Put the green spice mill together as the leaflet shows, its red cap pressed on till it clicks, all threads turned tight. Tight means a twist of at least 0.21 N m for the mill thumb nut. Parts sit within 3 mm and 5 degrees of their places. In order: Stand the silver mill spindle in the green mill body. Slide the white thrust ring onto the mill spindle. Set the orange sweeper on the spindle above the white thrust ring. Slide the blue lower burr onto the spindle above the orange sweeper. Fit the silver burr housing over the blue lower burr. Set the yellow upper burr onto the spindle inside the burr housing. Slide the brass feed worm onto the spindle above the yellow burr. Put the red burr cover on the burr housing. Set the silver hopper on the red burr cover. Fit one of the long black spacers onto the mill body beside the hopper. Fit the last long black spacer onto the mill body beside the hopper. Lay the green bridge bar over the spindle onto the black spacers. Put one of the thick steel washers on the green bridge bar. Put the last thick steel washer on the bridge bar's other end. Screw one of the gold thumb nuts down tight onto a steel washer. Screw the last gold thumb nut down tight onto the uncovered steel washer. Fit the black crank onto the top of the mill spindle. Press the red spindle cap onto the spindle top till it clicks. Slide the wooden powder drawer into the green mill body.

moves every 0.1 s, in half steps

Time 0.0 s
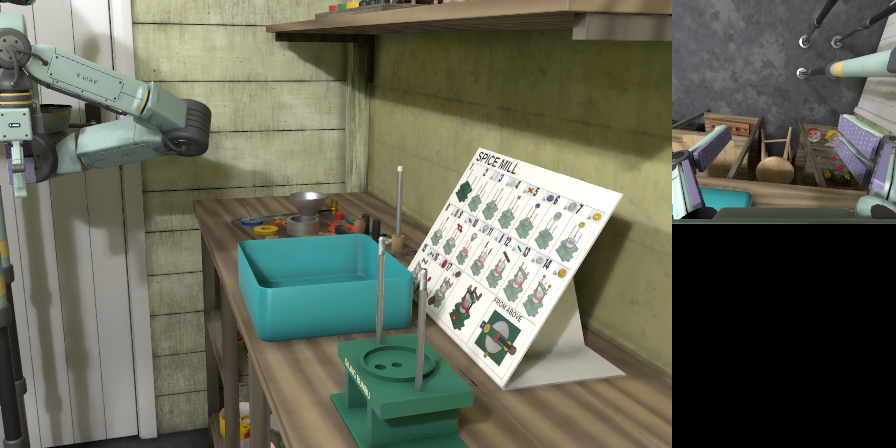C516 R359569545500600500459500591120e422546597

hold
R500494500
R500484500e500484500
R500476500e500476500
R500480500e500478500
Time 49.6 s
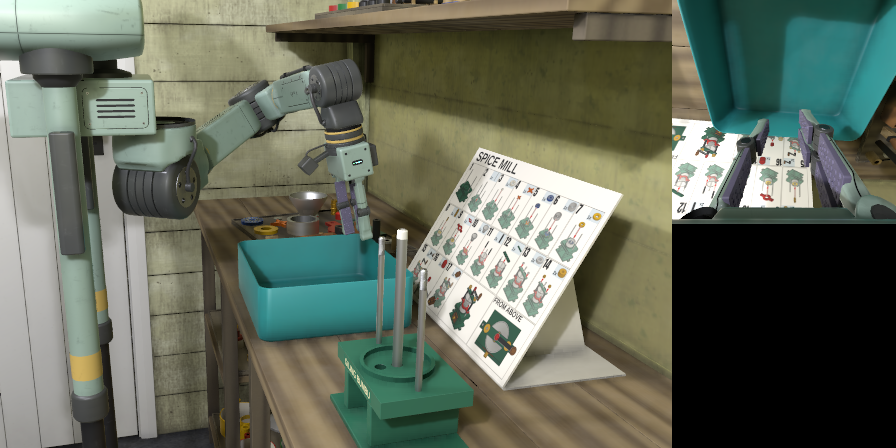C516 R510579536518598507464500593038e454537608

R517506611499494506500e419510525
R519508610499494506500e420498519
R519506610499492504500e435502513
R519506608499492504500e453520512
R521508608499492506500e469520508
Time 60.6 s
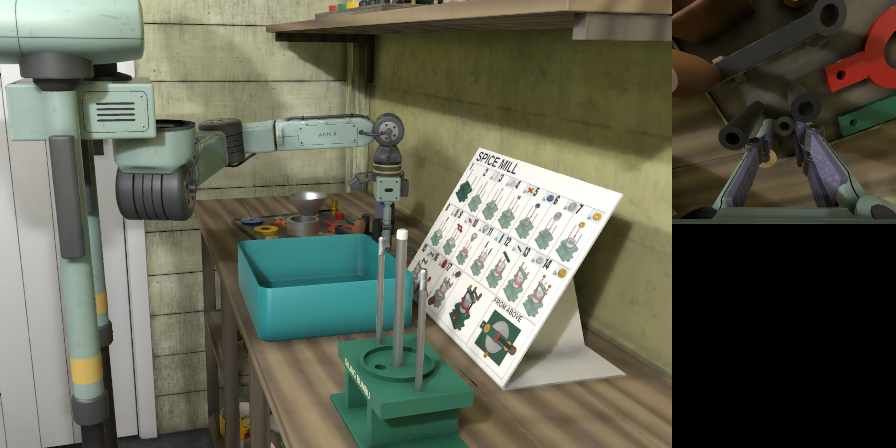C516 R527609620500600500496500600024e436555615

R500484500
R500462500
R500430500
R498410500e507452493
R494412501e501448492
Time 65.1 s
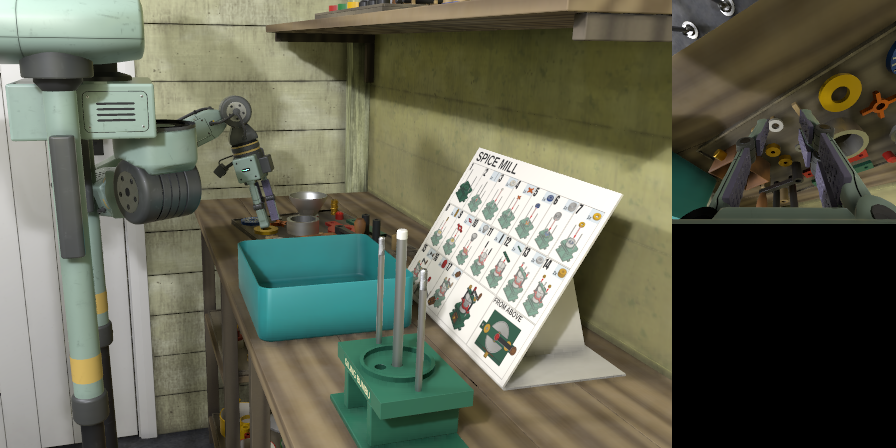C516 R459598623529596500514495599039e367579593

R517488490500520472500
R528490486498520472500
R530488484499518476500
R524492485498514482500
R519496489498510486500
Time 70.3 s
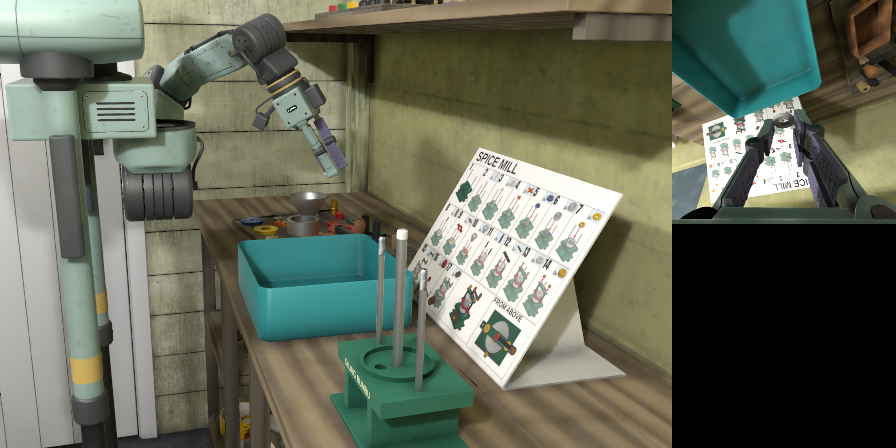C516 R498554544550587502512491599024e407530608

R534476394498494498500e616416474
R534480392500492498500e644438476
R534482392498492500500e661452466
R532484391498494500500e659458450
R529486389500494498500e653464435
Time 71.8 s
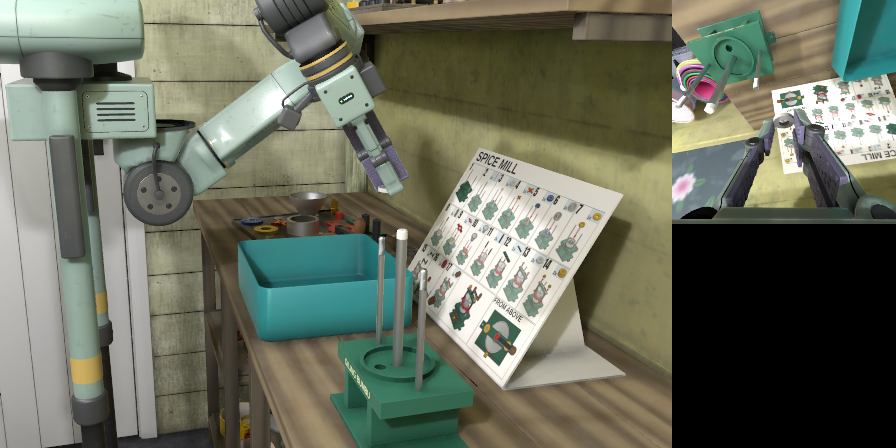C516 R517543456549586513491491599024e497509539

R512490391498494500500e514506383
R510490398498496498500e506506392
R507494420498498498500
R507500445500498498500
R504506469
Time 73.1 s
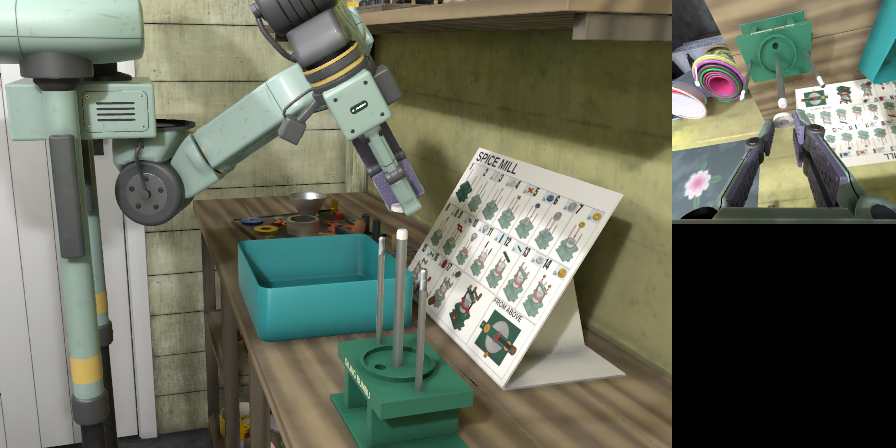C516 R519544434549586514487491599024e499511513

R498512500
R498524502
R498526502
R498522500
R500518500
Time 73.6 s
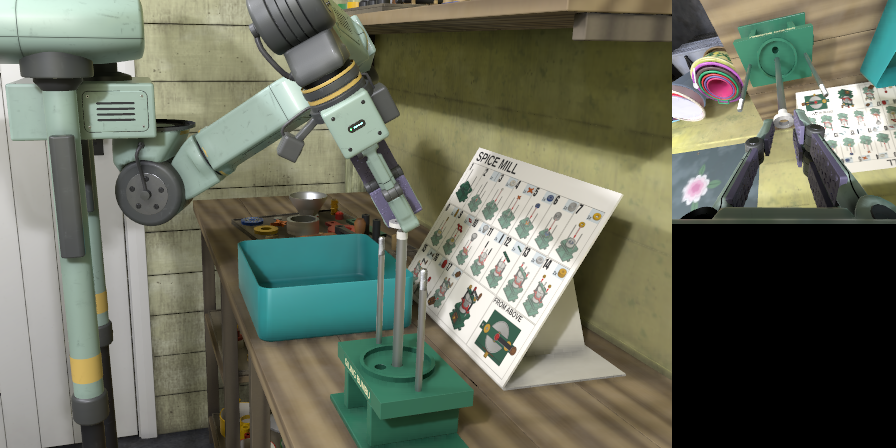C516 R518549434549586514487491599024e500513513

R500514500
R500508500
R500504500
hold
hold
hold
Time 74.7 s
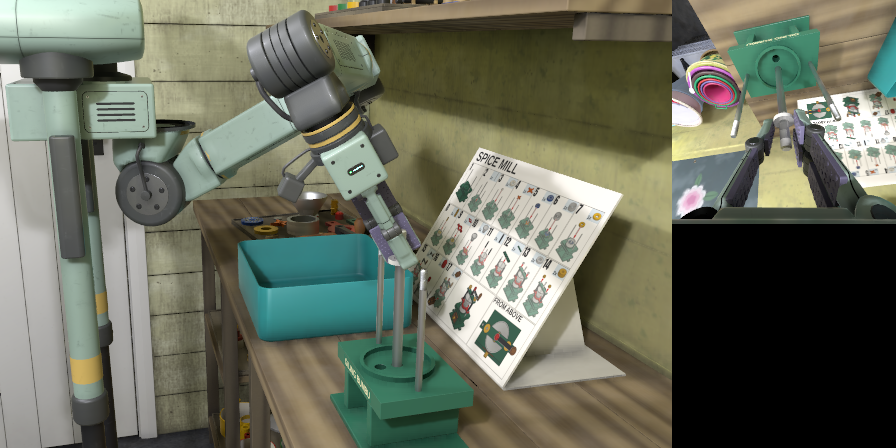C516 R518561434549586515486491599024e503518514

R500598498e522542501
R500602500e520542501
R500590500e518540500
R498566500e514530500
R498548500e510522499
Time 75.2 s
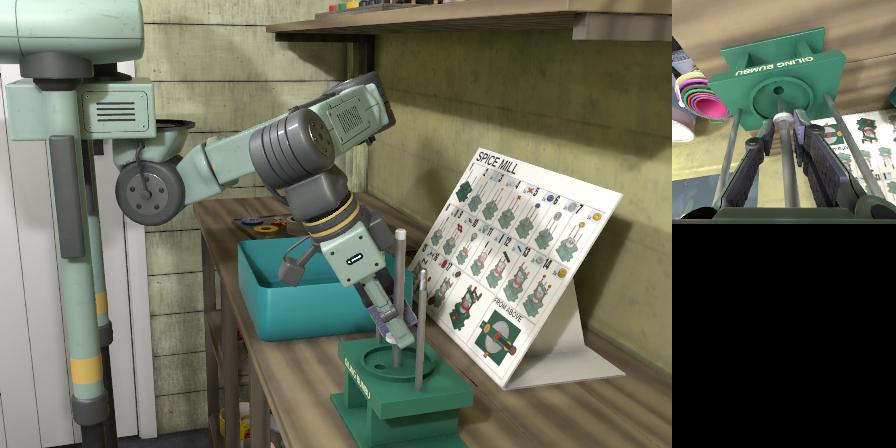C516 R518585434549586515486491599024e508528514

R500528498e504512499
R500518500
R500510500
R500504500498500500514
hold
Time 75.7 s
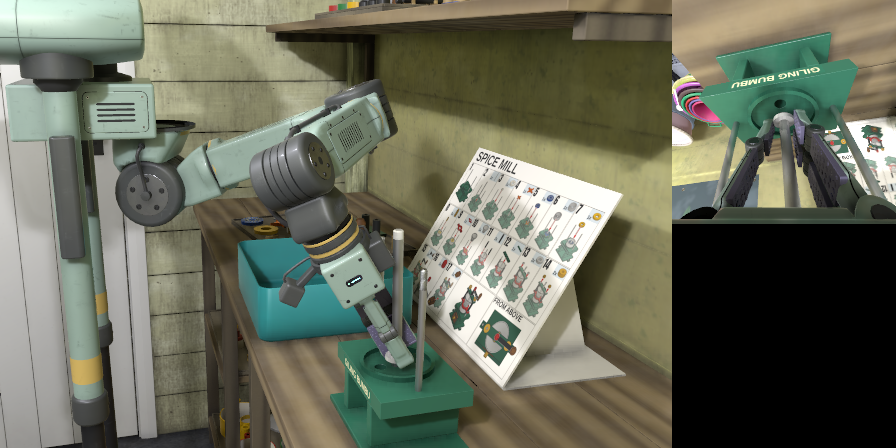C516 R518589434549586514487491599025e509530514

R500500500
hold
hold
hold
hold
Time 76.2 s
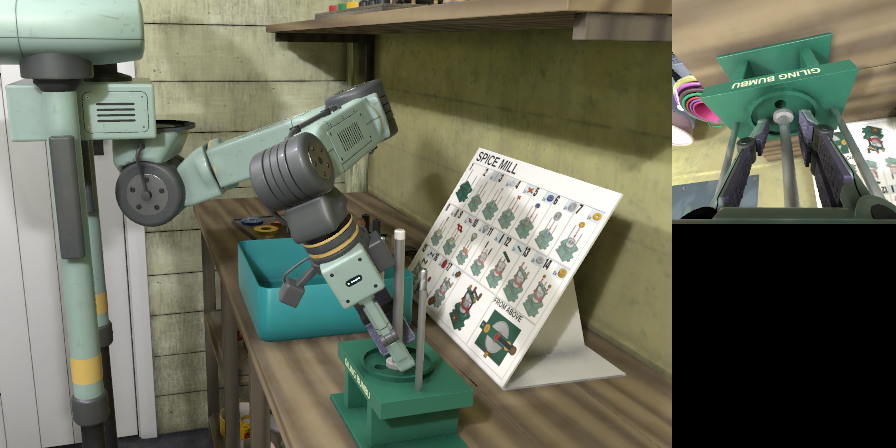C516 R518590434549586514487492599038e509530514

hold
hold
hold
hold
hold
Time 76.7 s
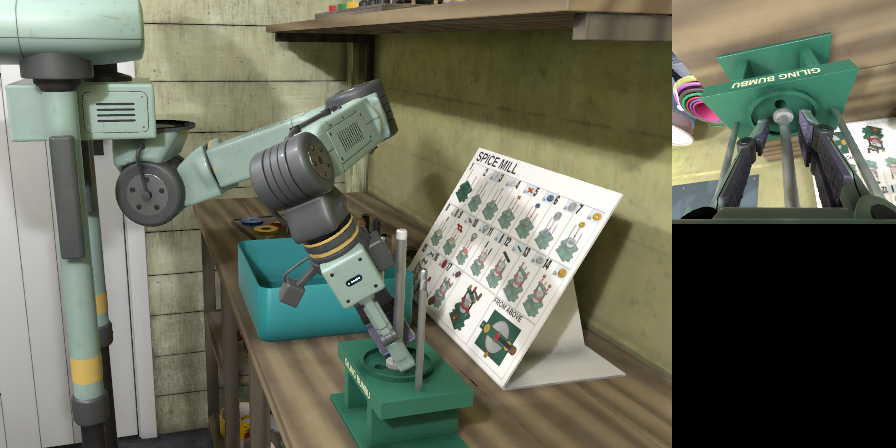C516 R518589434549586514487492599038e509530514

hold
R490484497
R477468493
R452462490
R432464491e484474474
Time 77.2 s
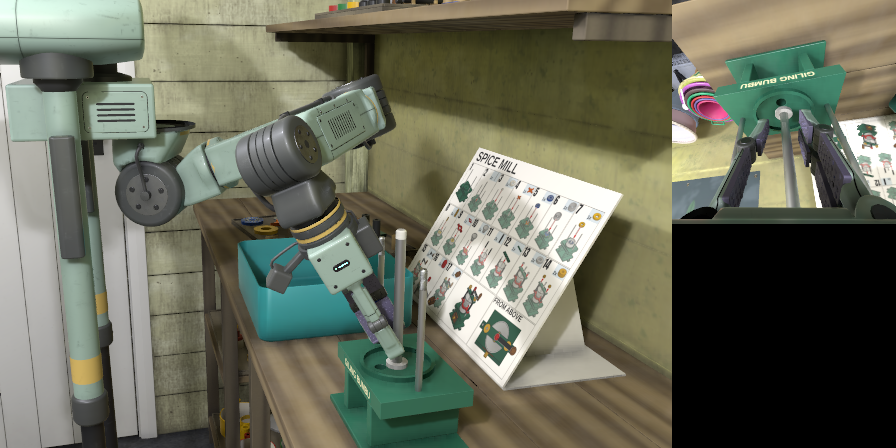C516 R513584433549586514487492599038e508528512

R428468506502496500500
R439474524502492502529
R457478558500486502500
R473478586500480500500e500480561
R482476603500476500500e496476577
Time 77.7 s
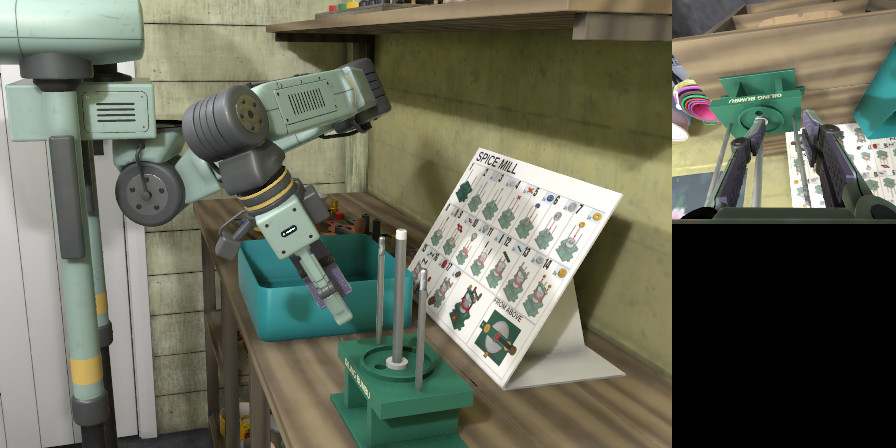C516 R499577443548586518478492597051e505522516

R484474609500476502500e493480584
R485474611502476502500e492484588
R485476613502474502500e488486590
R485476611502474502500
R484474609502474502500
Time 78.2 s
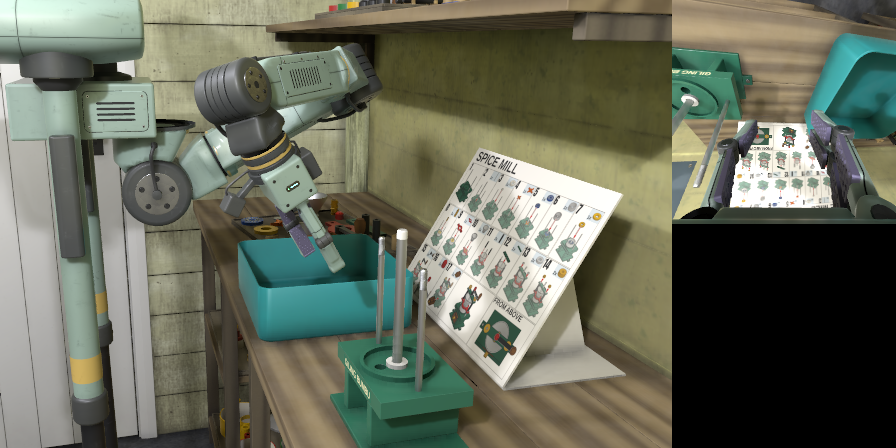C516 R495570472542586527458492590067e503518539

R484474609502474500500e469490597
R485474611500474500500e452482605
R485474613502474502500e438478611
R483476613502476502500e426480609
R482478609502476502500e415484606
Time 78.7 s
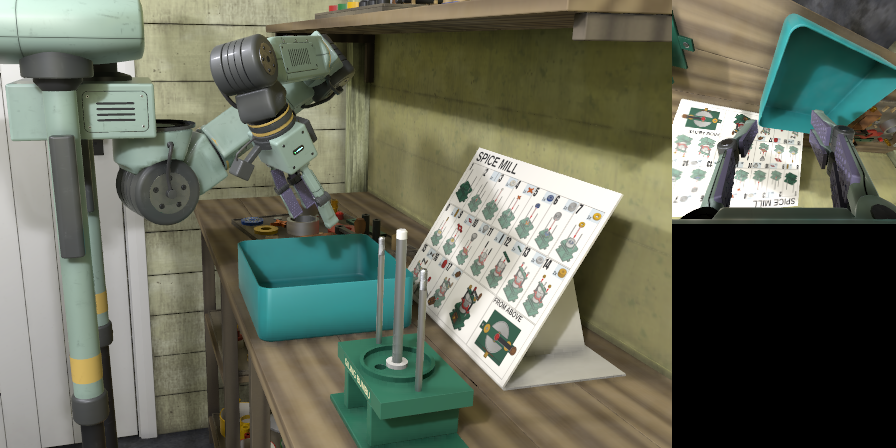C516 R491563501535586536439492579067e489514567

R482476609500474502500e401486606
R485478611500474502500e388492600
R483480613502474500500e374496596
R483486611502474500500e368502584
R483488611502474500500e365508573
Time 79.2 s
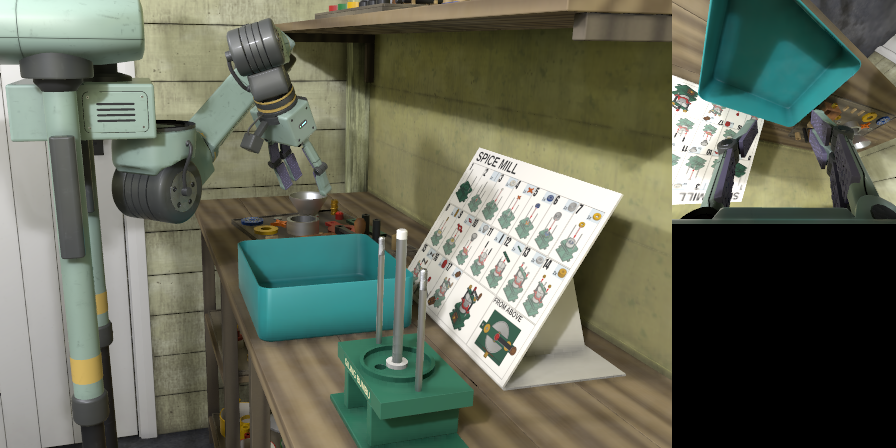C516 R486558530526587543423492563067e460514593

R483492613502476502500e361516561
R483496613500476502500e361524549
R483504611500474500500e368528536
R483508611502474500500e374528523
R481516614502474500500e377530513
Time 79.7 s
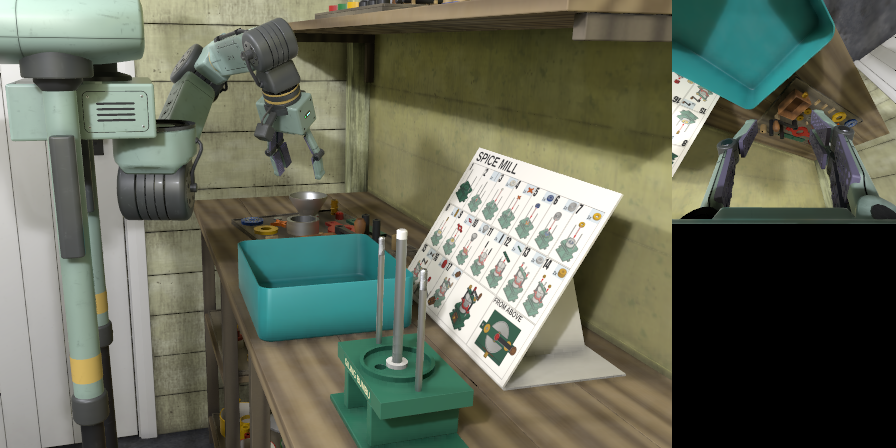C516 R482558559515587547411491545067e425520606

R483522611502476500500e385526503
R482526609502476500500e389514489
R482530609502476500500e396508480
R482534609500476500500e410504474
R484534607500476500500e433512483
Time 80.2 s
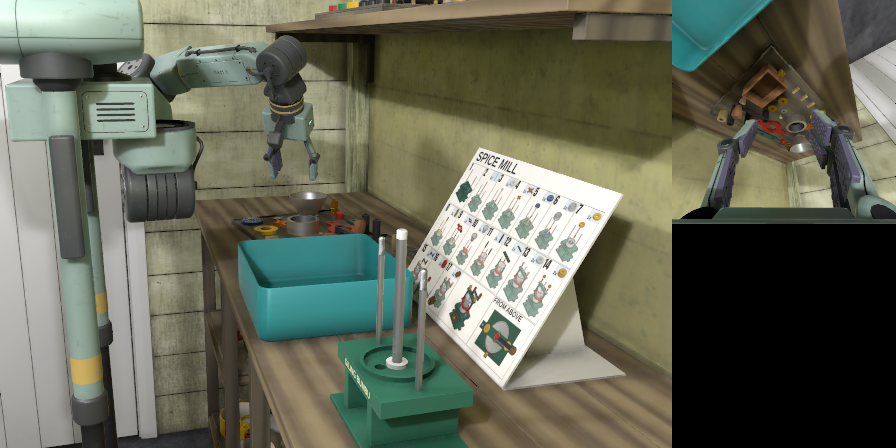C516 R477565588504587549403491524067e398524603

R482534607502476498500e451526493
R482536609502476498500e462532499
R482536609502478500500e472528500
R484536609502478500500e480526501
R484536609502476500500e488524504
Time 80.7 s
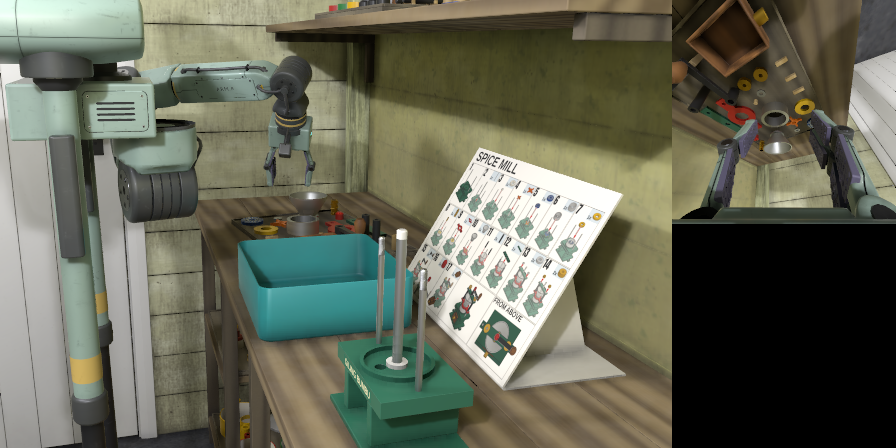C516 R473574616494587549400491503067e388531602

R482536607502476500500e495520505
R482534609502476500500e499522508
R483534611502476500500e506522511
R482534609500476500500e512520513
R482534603502478500500e516522514
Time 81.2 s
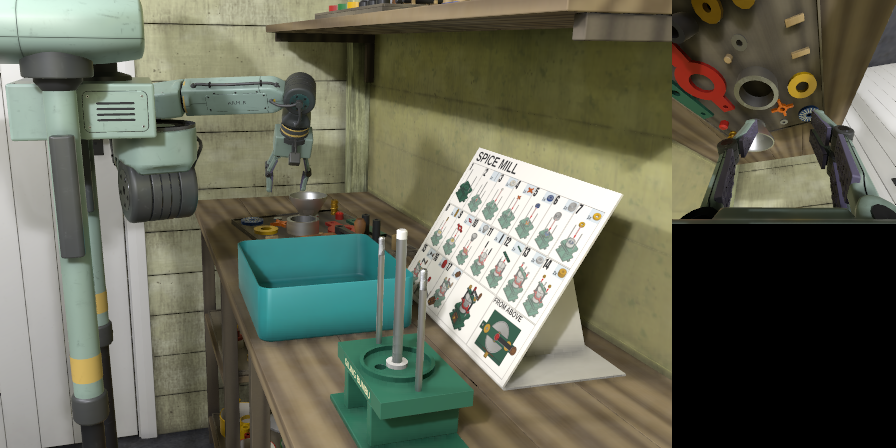C516 R469583644483587546402491482067e389537605

R485542587502482500500e516524514
R490550562502488500500e512526513
R495552535502492500500e505526509
R498548514e501524506
R501536504e499520504
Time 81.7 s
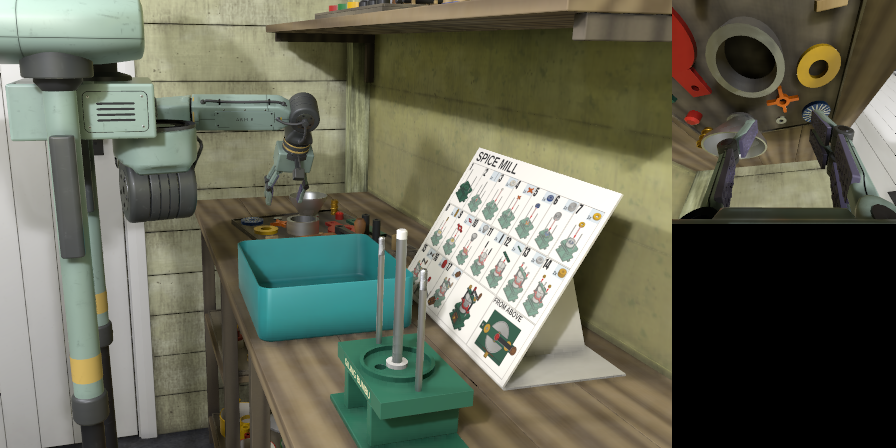C516 R466595658478587545405491471067e392543608

R500522500e498512502
R500514500e498504500
hold
hold
R500500500
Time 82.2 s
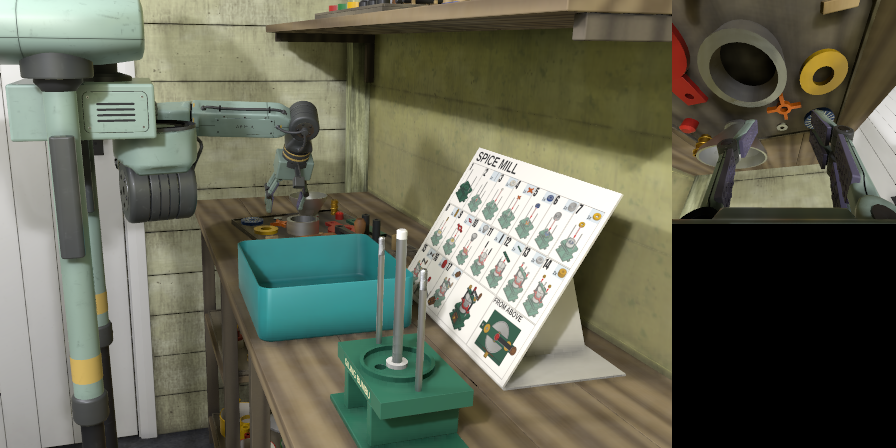C516 R466599658478587545405491471067e392544608

hold
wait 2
R497516508
R494532517
R491538521
R491536519
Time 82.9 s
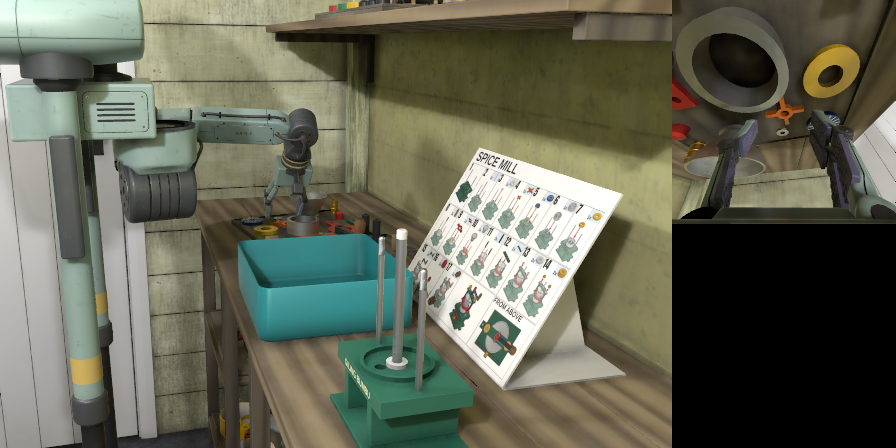C516 R465604660478587545405491471067e392548608

R492526515
R495518509
R499510504
R500504502
R500502502
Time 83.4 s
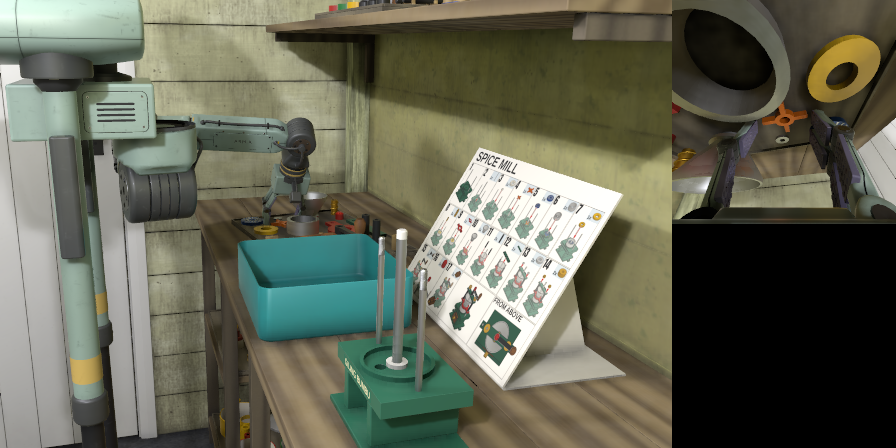C516 R464608663478587545405491471067e391550609

hold
R500500500500500500477
hold
hold
hold
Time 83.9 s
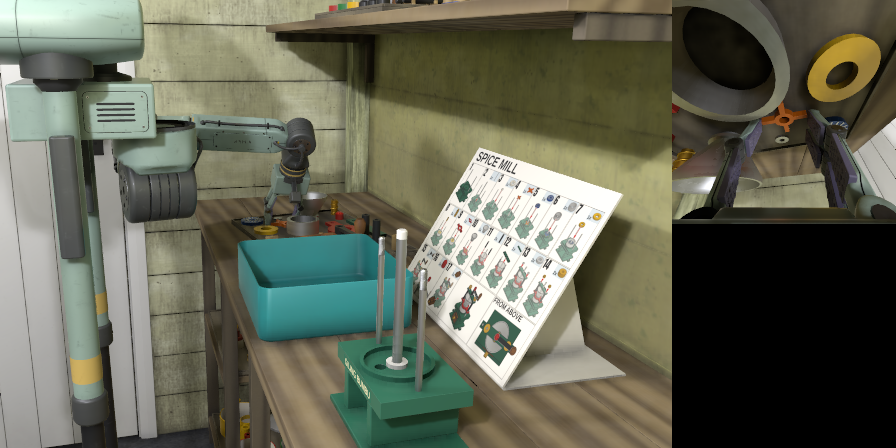C516 R464608663478587545405491471056e391550609

hold
hold
hold
hold
hold
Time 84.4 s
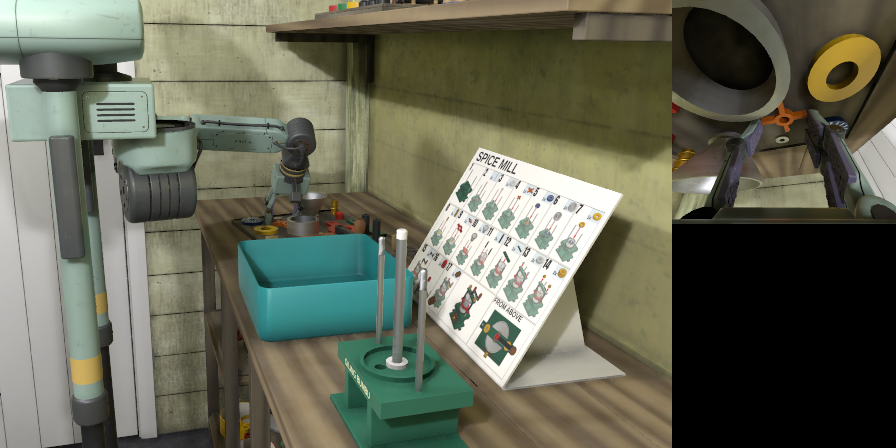C516 R464608663478587545405491471055e391550609

hold
R505484491e500486498
R508464483e504476497
R511438476e503466496
R513424474e505464495
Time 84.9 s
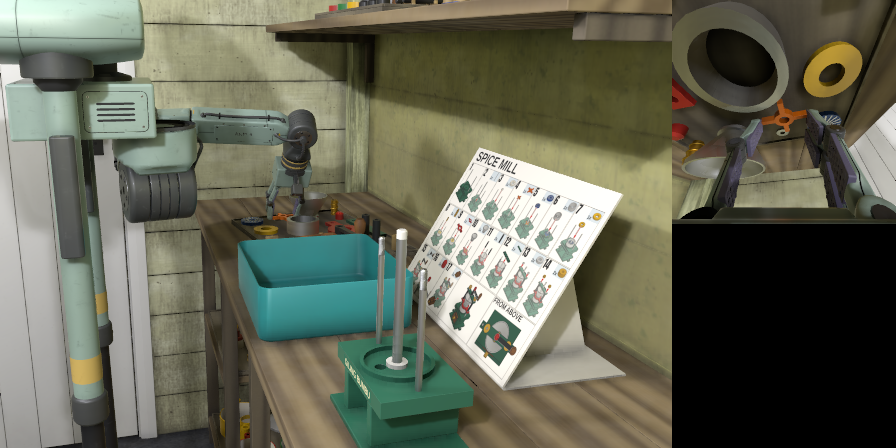C516 R466602660478587545405491471055e392546608

R513420474500502500500e505460493
R512436470500506500500e501466492
R521456449500512500500e503474494
R532474423500518500500e503482496
R540482406498522500500e506488499
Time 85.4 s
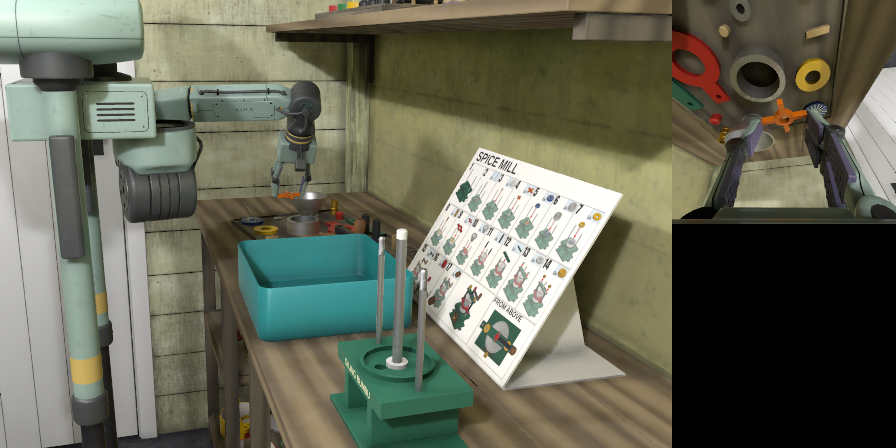C516 R471586647483586547402492480055e392538606

R541482400498522500500e512486500
R542480395498524500500e518484502
R542480393500524500500e525482503
R541478398498524500500e531484506
R538478396498524500500e537480505
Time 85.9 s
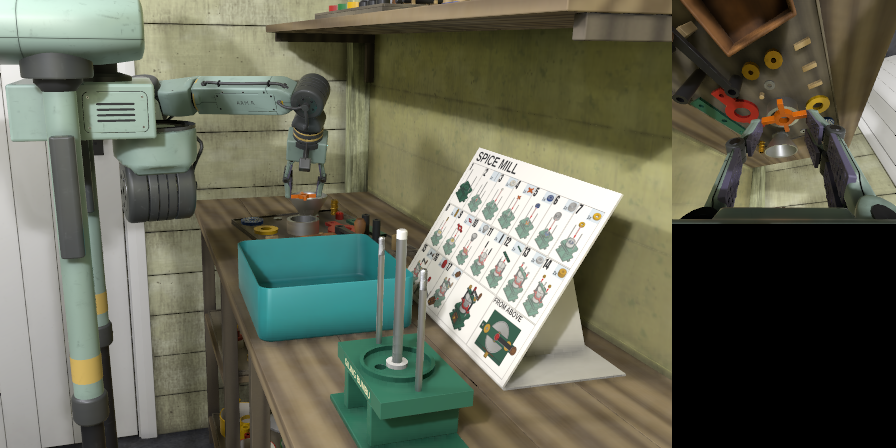C516 R481581620493586550400491501055e397534607

R540476394498526500500e543476504
R538476396500524500500e549474505
R538474394498524500500e557474504
R534474394498524500500e563474502
R534474392498526500500e568470497
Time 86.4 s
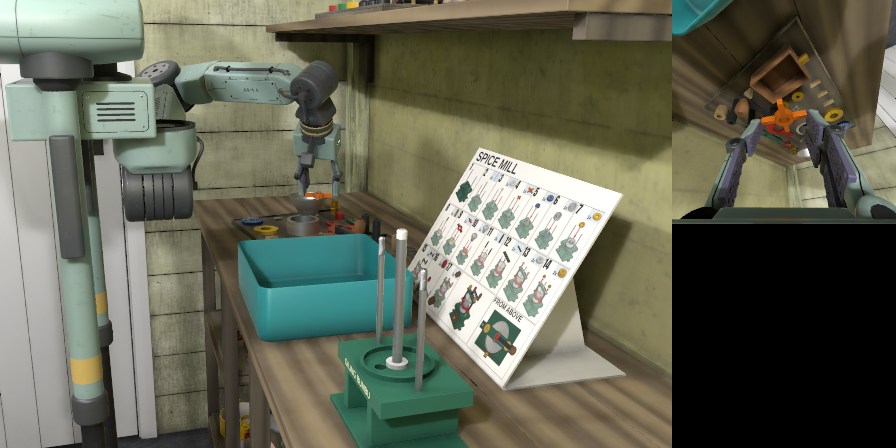C516 R491574592504586550403491523055e411527607

R534474392498526500500e574466492
R534476394498524500500e586478494
R534476392498524500500e593478489
R532476391500524500500
R530474393500524500500e594472475
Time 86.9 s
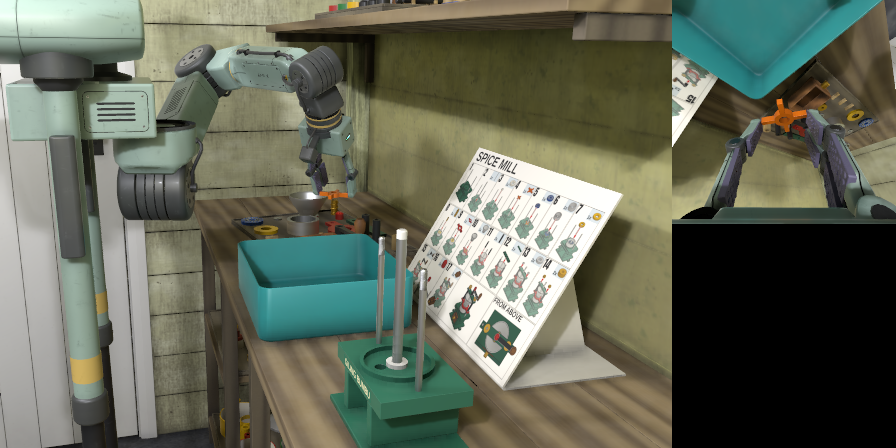C516 R499568564515586548411491544055e433518604

R529472389498526500500e599476469
R529474389498526500500e591468457
R528476391498524500500
R525474390498524498500e591476445
R523474390498524500500e597490444
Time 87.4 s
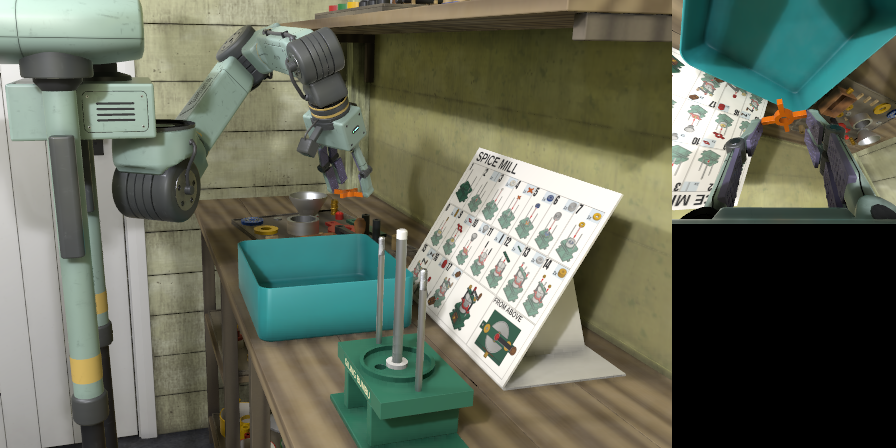C516 R506561535525587543423491563055e457510592

R523474390500526500500e592488435
R523474390500526500500e587490428
R521474390500524498500e585498426
R521476388498524498500e582504420
R520476392498524500500e574504417
